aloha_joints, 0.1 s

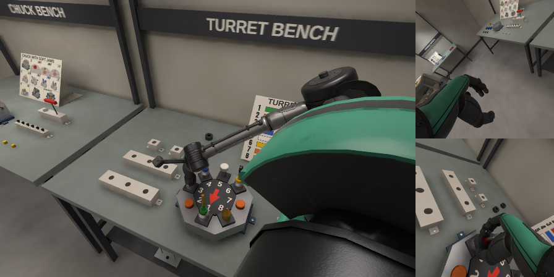R joints 72 78 -109 112 28 -60 107, 407 -405 121, 2 3 -100, 72 -69 -1, 34, tips 15 21 124, 24 69 126, 6 71 125, -10 43 56, -22 42 51. L joints 85 87 -66 109 82 -74 23, 454 406 448, -1 1 -100, -100 -1 1, 43, tips 15 -17 125, 24 -76 125, 6 -76 125, -10 -41 66, -22 -39 59. Torso joints 427. Base. Head -51 38. Camera 55 -68 679, 49 -61 -62, -78 -63 0
[1.487, 1.524, -1.157, 1.902, 1.427, -1.293, 0.398, 0.45, 0.015, -0.017, 0.125, 0.024, -0.076, 0.125, 0.006, -0.076, 0.125, -0.010, -0.041, 0.066, -0.022, -0.039, 0.059, 1.257, 1.369, -1.894, 1.954, 0.487, -1.050, 1.867, 0.35, 0.015, 0.021, 0.124, 0.024, 0.069, 0.126, 0.006, 0.071, 0.125, -0.010, 0.043, 0.056, -0.022, 0.042, 0.051, 0.427, 0.000, 0.000, 0.000, -0.894, 0.664]

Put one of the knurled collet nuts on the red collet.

[1.488, 1.521, -1.157, 1.898, 1.427, -1.294, 0.397, 0.45, 0.015, -0.017, 0.125, 0.024, -0.076, 0.125, 0.006, -0.076, 0.125, -0.010, -0.041, 0.066, -0.021, -0.039, 0.059, 1.257, 1.208, -1.851, 1.860, 0.670, -1.377, 2.229, 0.20, 0.019, 0.041, 0.119, 0.023, 0.060, 0.124, 0.006, 0.062, 0.122, -0.010, 0.044, 0.055, -0.021, 0.042, 0.051, 0.427, 0.000, 0.000, 0.000, -0.894, 0.664]
